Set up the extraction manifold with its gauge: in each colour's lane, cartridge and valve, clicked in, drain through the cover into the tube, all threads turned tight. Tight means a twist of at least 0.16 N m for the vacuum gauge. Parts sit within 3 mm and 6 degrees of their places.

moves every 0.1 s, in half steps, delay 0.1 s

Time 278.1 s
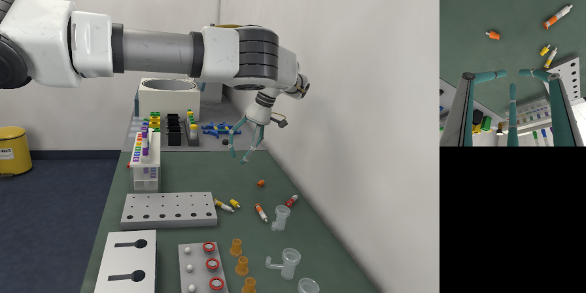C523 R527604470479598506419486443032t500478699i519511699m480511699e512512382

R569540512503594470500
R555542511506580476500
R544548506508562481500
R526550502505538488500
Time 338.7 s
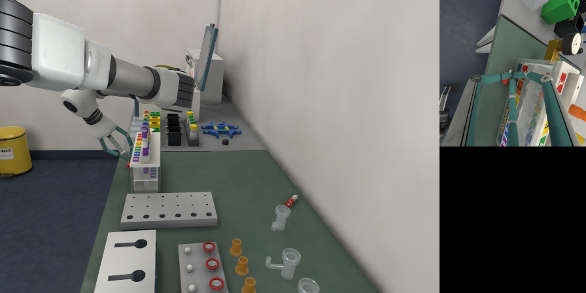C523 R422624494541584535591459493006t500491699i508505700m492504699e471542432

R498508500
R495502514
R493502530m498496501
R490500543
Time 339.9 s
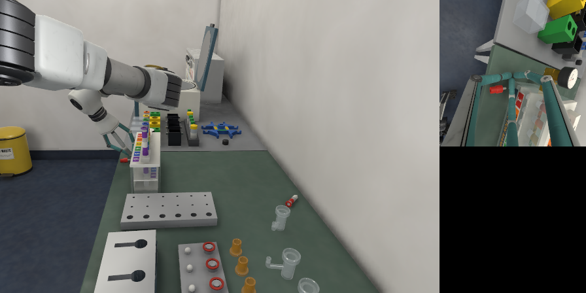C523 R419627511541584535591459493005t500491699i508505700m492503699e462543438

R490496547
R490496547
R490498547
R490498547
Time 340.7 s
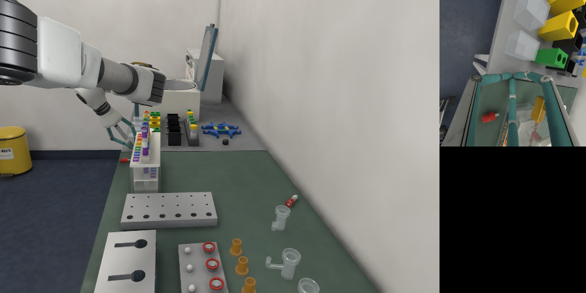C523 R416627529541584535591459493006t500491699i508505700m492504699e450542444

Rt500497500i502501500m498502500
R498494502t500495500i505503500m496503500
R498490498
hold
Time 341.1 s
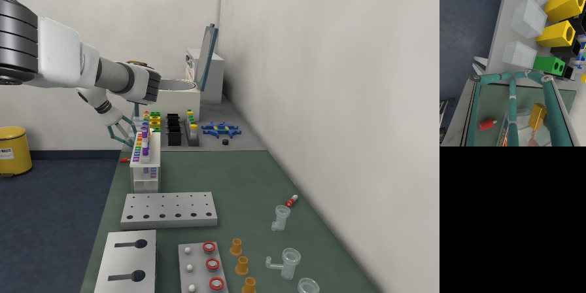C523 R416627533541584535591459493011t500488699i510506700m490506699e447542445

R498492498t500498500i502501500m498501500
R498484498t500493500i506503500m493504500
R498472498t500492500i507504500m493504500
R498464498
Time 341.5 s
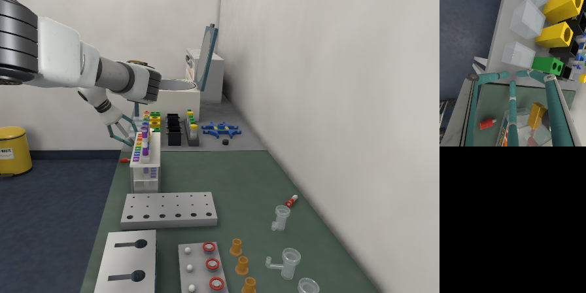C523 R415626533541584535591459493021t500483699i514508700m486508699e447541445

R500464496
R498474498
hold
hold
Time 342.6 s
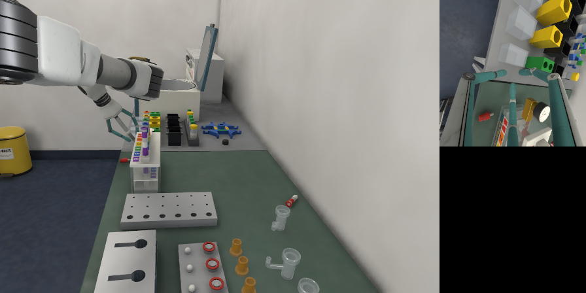C523 R415620533541584535591459493032t500478699i520511700m481511700e449539445

R499472401461470514500
R498470385456464520500
R497472383456462522500
R497486399462468521500
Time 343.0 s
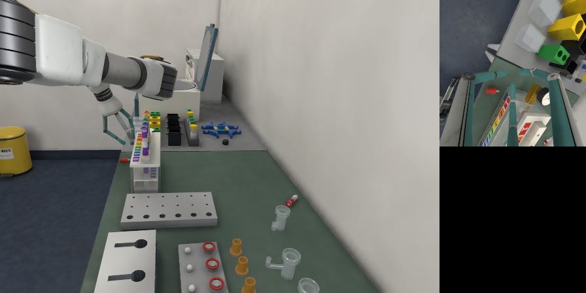C523 R415617519531592524593466513032t500478699i520511700m481511700e460537441

R497504421470474515500
R498524452481484510500
R496536474
R499528490
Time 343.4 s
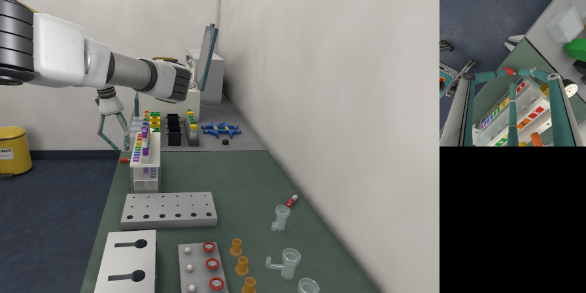C523 R413617501516598508591482537032t500478699i520511700m481511700e468537436

hold
R498502498
hold
hold
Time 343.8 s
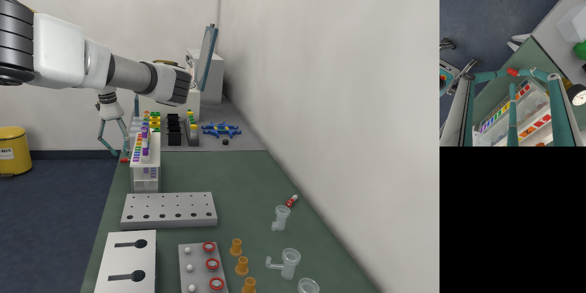C523 R413621500515599506591484538032t500478699i520511700m481511700e468538436

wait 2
R498510498
R498520500
R498530500
R498528500
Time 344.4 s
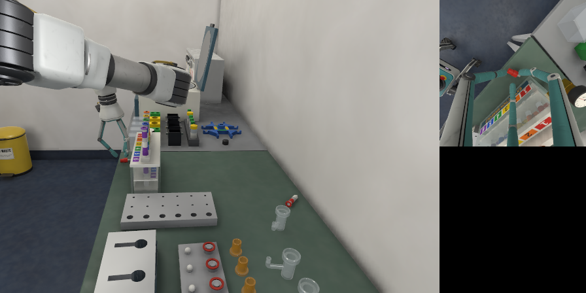C523 R413623500515599506591484538032t500478699i520511700m481511700e468539436

R498526498
R498524498
R498516498
hold
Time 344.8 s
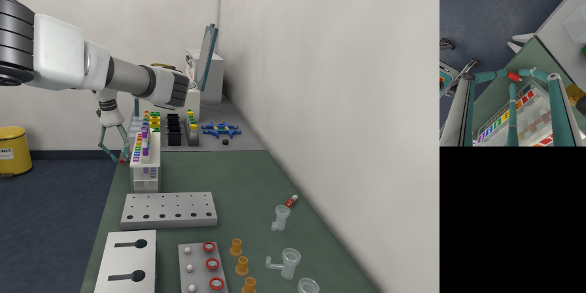C523 R413628500515599506591484538032t500478699i520511700m481511700e467541436

hold
hold
Rt500506500i494497500m505497500
Rt500511500i489494500m510494500
Rt500508500i489494500m510494500
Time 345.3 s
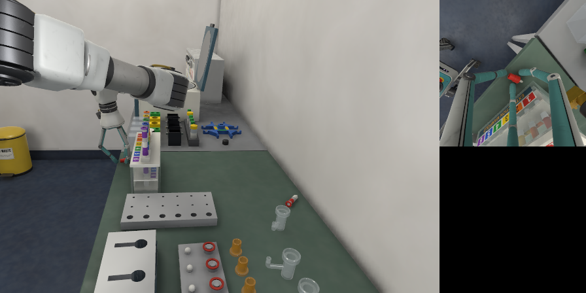C523 R413629500515599506591484538030t500479700i519511700m482511700e467542436

Rt500504498i497498498m502499498
Rt500508496i492495495m508496495
Rt500514494i485492492m515492492
Ri484493493
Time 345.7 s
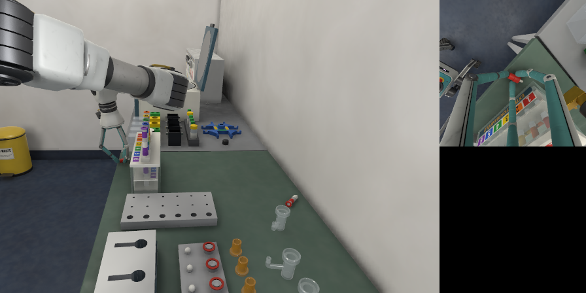C523 R413629500515599506591484538017t500485698i513506699m486506699e467542436

Rm515493494
Rm515494494
hold
hold
R498474498
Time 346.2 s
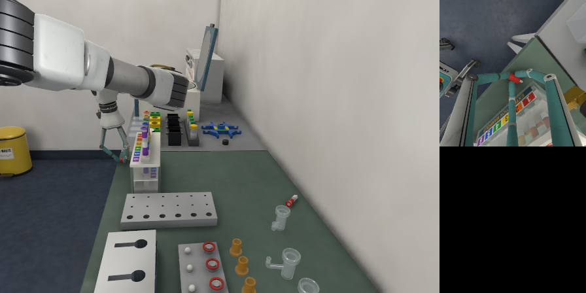C523 R413629500515599506591484538014t500487697i512505698m487505698e467542435

R498448498
R498412498500504498500
R498392496502508496500
R500380498507524493500
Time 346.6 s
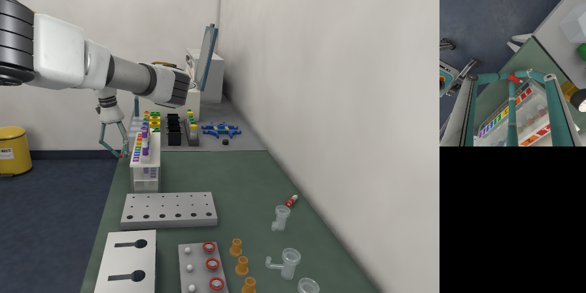C523 R413622500515599506591483538014t500487697i512505698m487505698e468539436

R502388496511540489500t500507498m516495495
R504410496518562482500
R502434496524578476500
R502456496535590473500e461472529
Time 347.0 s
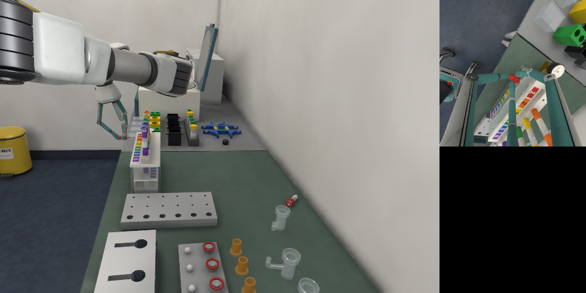C523 R414603500522597508596476516014t500488697i512505698m487506698e468532438

R502470496543598472500e457446534
R506478497553600471500e450426538
R508480497559600471500e442412539
R508482497565596474500e434412536
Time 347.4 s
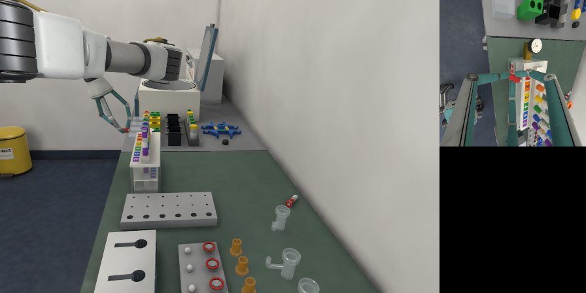C523 R417597500544589512583465457014t500488697i512505698m487506698e460524444

R508482497571592474500e423410533
R508482497577588475500e417420529
R508482497583584475500i484494494m517495494
R510484497588578478500
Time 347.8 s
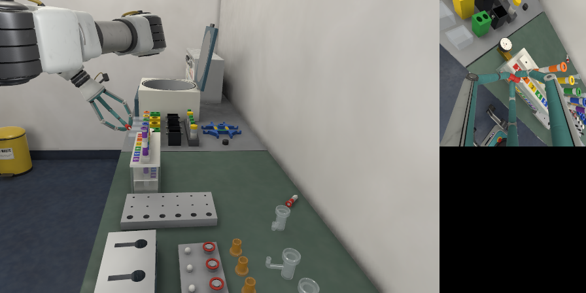C523 R420593500565575515540483410014t500488697i512505698m487506698e447508450

R511486495592574478500e418480517
R512486495596568479500e414478514
R510482497600562479500t500506498
R510484497602554479500
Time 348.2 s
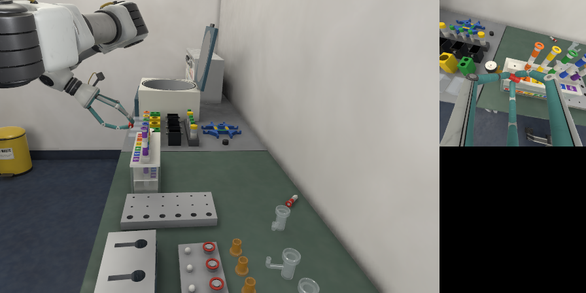C523 R423590500581556517497533406014t500488697i512506698m488506698e433504453

R512488497604548479500e439526506
R512488497604542479500e431514504
R508486497602534481500i484495494e424504501
R508488497588524484500e428502499
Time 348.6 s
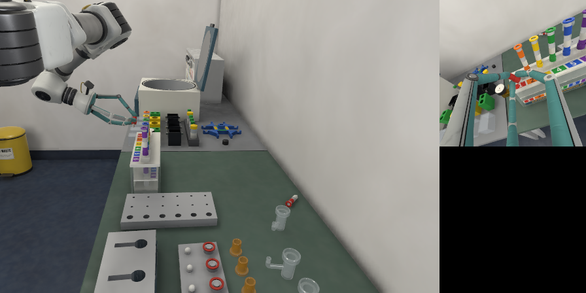C523 R426587500592533518481582446014t500488697i512506698m488506698e422507455

R512496499571516488500e444508499
R528508503549510492500i483495493e480518500
R542520506530506497500m517495493
R550528507
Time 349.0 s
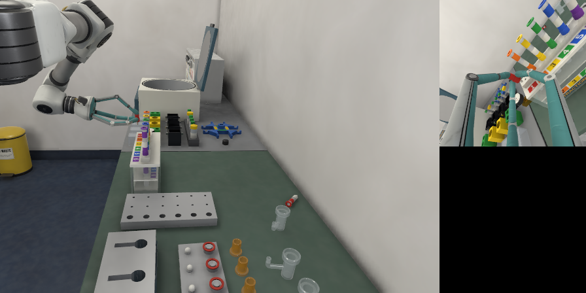C523 R429585500597517519485598491014t500488697i512506698m488506698e412508454

R548528504506500499500
R530518503
hold
hold
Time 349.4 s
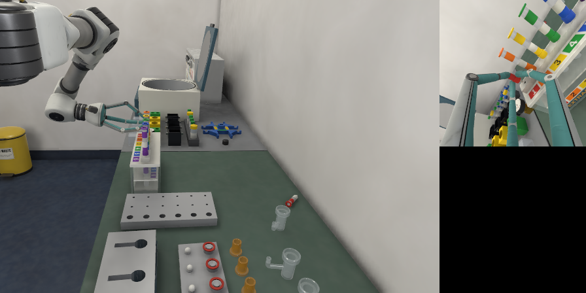C523 R437590501597515519486599498014t500488697i512506698m488506698e416511455

R498498496
hold
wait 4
R498498498
R498504498m518496494
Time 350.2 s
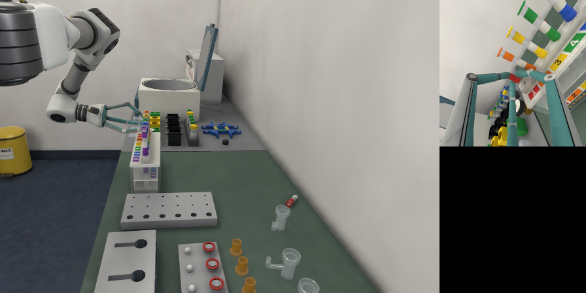C523 R437590501597515519485599497014t500488697i512506698m488506698e416511455

R498508498
R500512498
R500512498
R500512498
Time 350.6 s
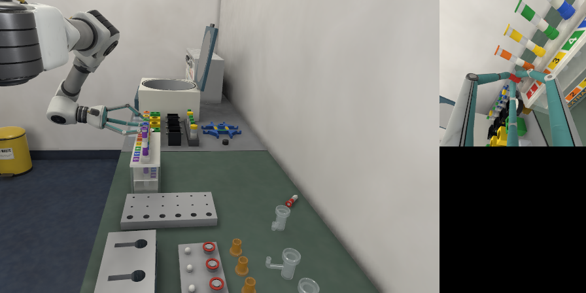C523 R437592502597515519485599498014t500488697i512506698m488507698e415513455

R498510498
hold
hold
hold
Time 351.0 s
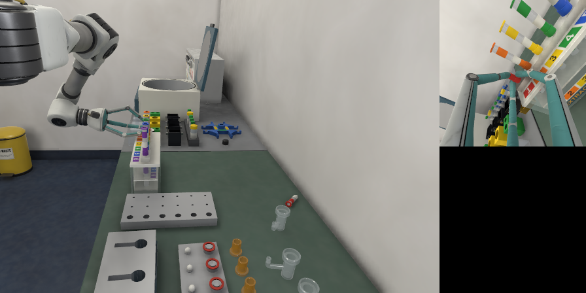C523 R437594502597515519486599498014t500488697i512506698m488507698e415515455

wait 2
Rm518495493
hold
Ri482495493
Rt500505498
hold
Rt500505499
Rt500503499i488497496m512496496
Rt500501500i497499499m503499499
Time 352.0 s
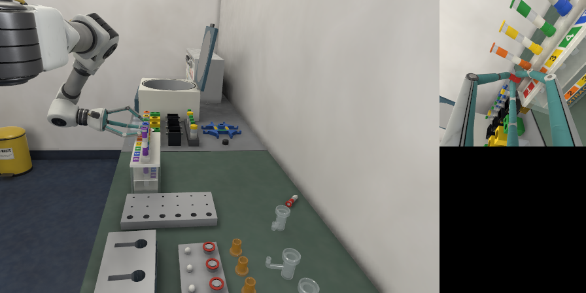C523 R437594502597515519485599497014t500488697i512506698m488507698e415515455

Rt500499500i501500500m499500500
Rt500499500i501501500m499501500
Rt500498500i501501500m499501500
Rt500498500i501501500m499501500
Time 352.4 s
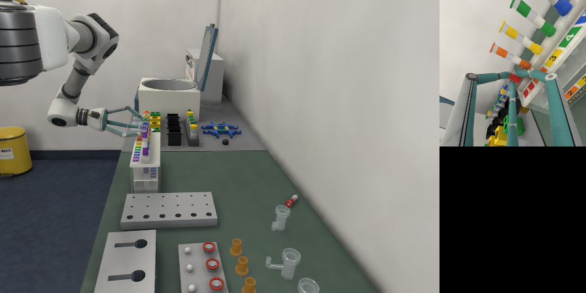C523 R437594502597515519485599497018t500487697i515507698m486508698e415515455

Rm499501500
Rt500499500i501501500
R492494495t500497501i502502501m498501501
R475488492t500495502i503502501m497502501
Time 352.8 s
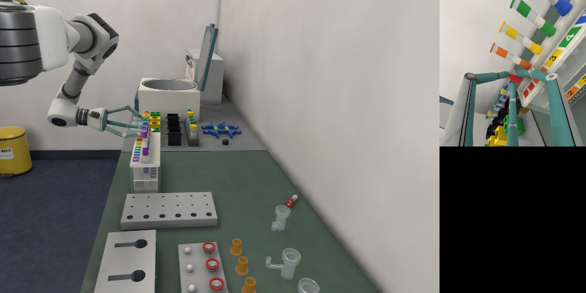C523 R437594502597515519485599497021t500485697i516508698m485509698e415515455

R457474490t500495502i503502501m497502501
R451444489t500496501
R457412490i501501500m498501500e482436498
R475382492i501501500
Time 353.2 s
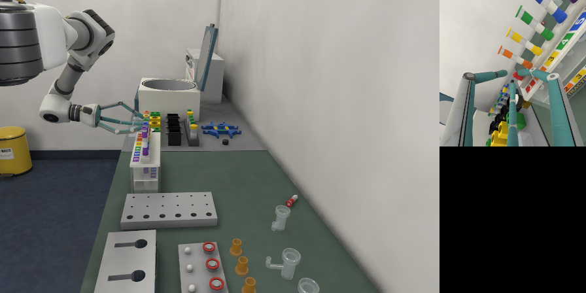C523 R431588501597515519485599497030t500479699i519510699m482511699e412513454

R488366495e493384489
R496358496500502500500e498376482
R498356498e500380476
R498356496e503386470
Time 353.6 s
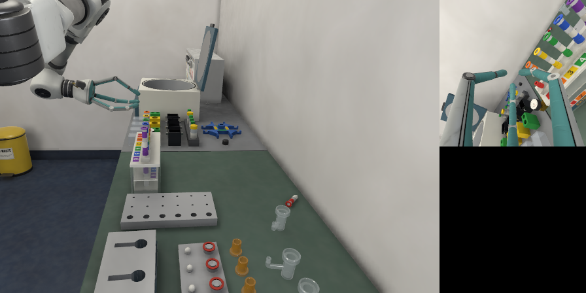C523 R429569500597515519485599497032t500478699i519511699m480511699e411493453

R500356498e505394466
R498362498e503400462
R498376496e503416464
R498400496e501436470
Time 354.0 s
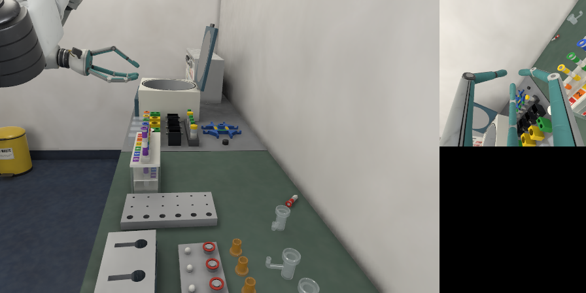C523 R429542500597515519485599498032t500478699i519511699m480511699e412473447

R498428498e500456478
R498458498
hold
hold
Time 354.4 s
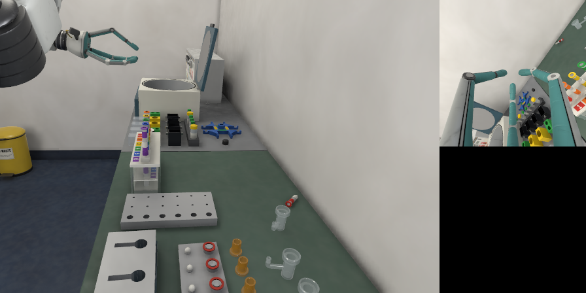C523 R429530500597515519485599498032t500478699i519511699m480511699e413463442

R498498498
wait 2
R500504498498500502500
R504514498493502507500
R510530501489502515500e537522513
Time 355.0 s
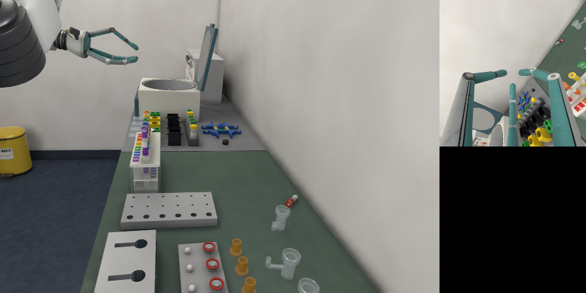C523 R429531500597516518485599497032t500478699i519511699m480511699e413463442

R518546504482504522500e559534517
R526560506477504530500e578546521
R533570507473506536500e593552519
R540576506470506541500e605560516
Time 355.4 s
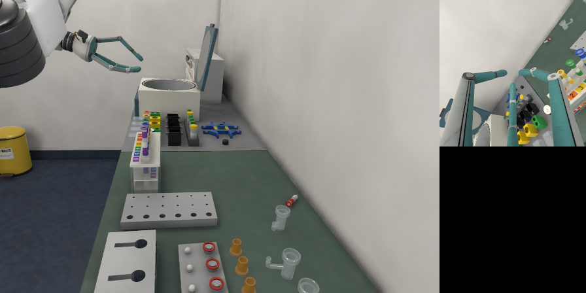C523 R432538501595528514473596488032t500478699i519511699m480511699e421468444

R550578505470506547500e616568511
R560578503471508550500e622572501
R570572502473510550500e627576490
R578566501477510550500e626576479
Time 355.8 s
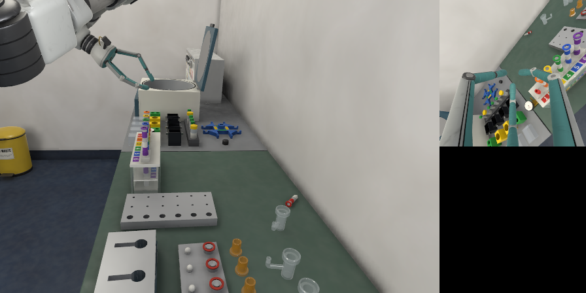C523 R441556501582557501445579472032t500478699i519511699m480511699e441478446

R587558498482510549500e625576469
R593550494488510543500e614568464
R595540491491510537500e604564457
R589532488495510532500e588552458
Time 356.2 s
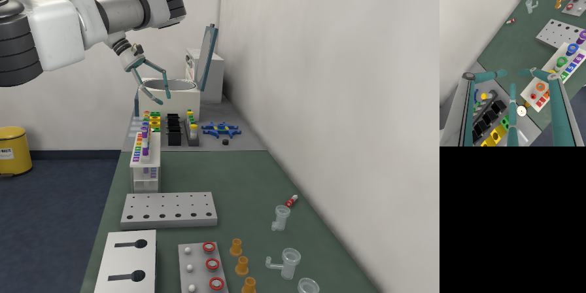C523 R455568501562577489424557469032t500478699i519511699m480511699e462491442

R579524487495508528500e574544459
R565516488498508520500e555532465
R547508490499506514500e539526473
R527502492e522512484
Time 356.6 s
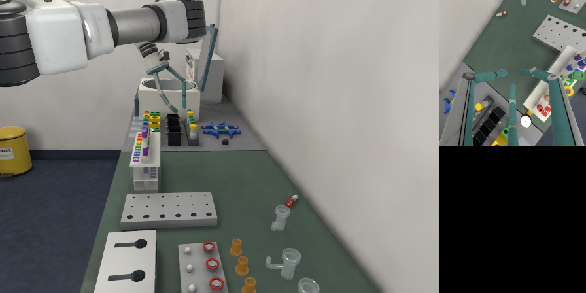C523 R468573499548586484414543472032t500478699i519511699m480511699e476498434

Re509508495
R500498496
hold
R498498498
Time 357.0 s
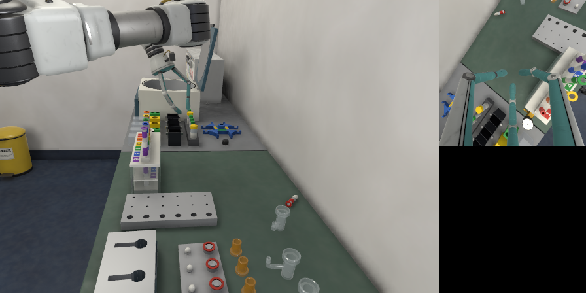C523 R470574498546587483413541472032t500478699i519511699m480511699e479500432

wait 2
R506498497502500502500
R521502492501502506500
R545506488501504512500
R570510480501508516500e546524462
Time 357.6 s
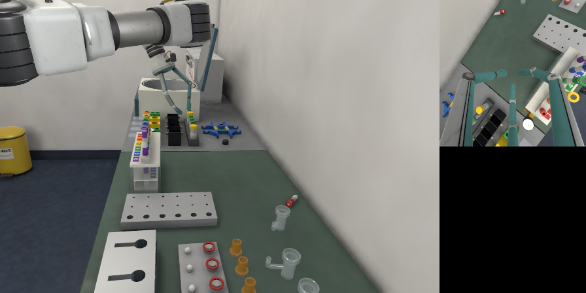C523 R471574498546587484413540473032t500478699i519511699m480511699e480500431

R595512475502510520500e559532447
R618510465504512522500e569536430
R641508453506514523500e576534415
R662504438510516523500
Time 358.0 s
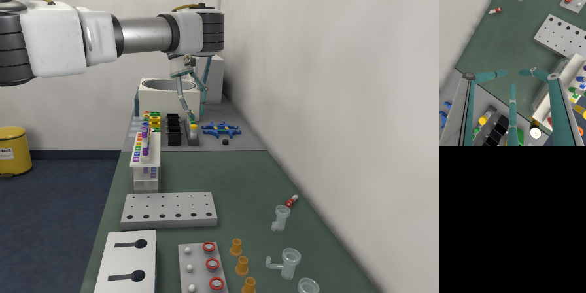C523 R485577495534592482407530478032t500478699i519511699m480511699e490505423

R680496424512518519500
R689486409515518515500
R692476395517518512500
R689468383517518508500
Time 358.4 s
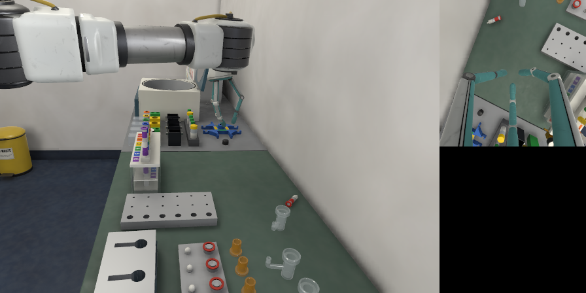C523 R515578483521597485402519489032t500478699i519511699m480511699e503508404

R680458376518518504500
R662452374516516499500
R639448382514514497500
R616450394511512495500
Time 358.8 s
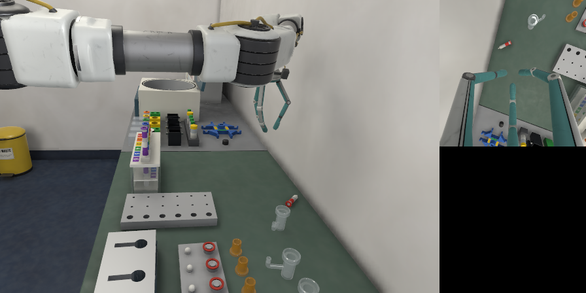C523 R547572464515599494401515502032t500478699i519511699m480511699e512510381

R588456416509510495500
R558468439505506494500
R529480465
hold
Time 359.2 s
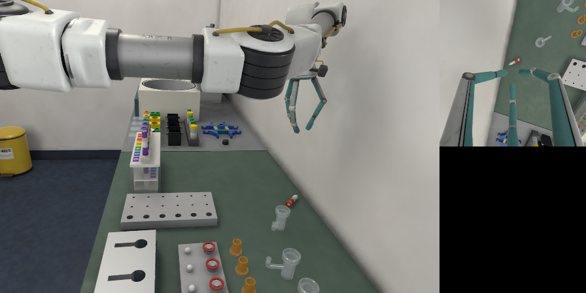C523 R565565448517599499402517509032t500478699i519511699m480511699e514511369

hold
hold
hold
hold
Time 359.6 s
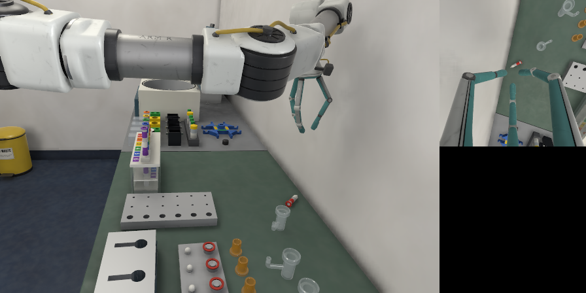C523 R567564446518598499402518509032t500478699i519511699m480511699e514511368

hold
R496498500
hold
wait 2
R496516498
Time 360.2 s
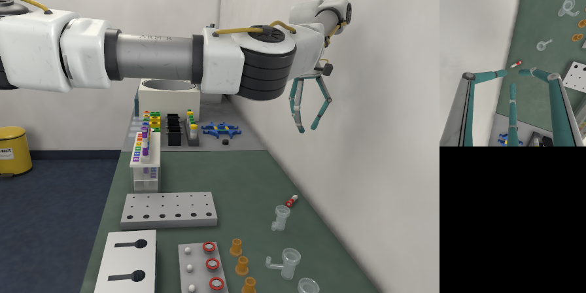C523 R566564447518598499402518509032t500478699i519511699m480511699e514511368

R496536498
R498566496
R498586496
R498606496
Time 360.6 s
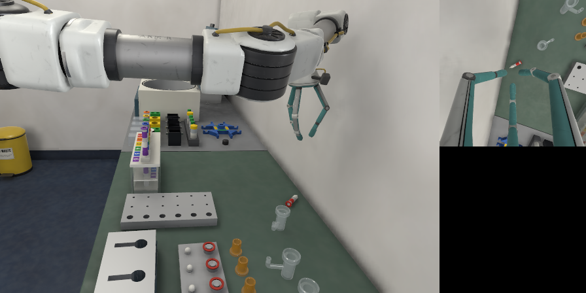C523 R566570447518598498402518509032t500478699i519511699m480511699e514512367

R498614498
R498620498
R498620498
R498620498
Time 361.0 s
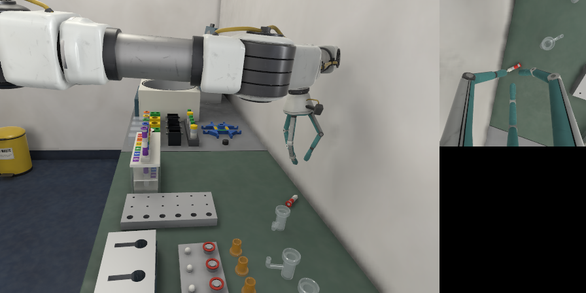C523 R566592447518598498402518509032t500478699i519511699m480511699e514512366

R498616498
R496604496e495514536
R496590496
R496570496
